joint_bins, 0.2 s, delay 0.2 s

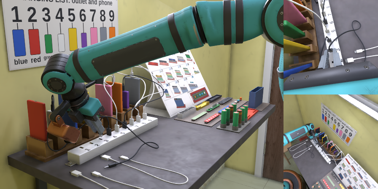R joints -32 11 98 -31 86 -62, 674 252 68, 10 -55 -83, -98 -19 0, 15. Base. Camera -55 753 384, 71 -67 -23, -69 -73 -1

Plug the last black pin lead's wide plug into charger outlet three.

128 128 128 128 128 128 0 128 128 128
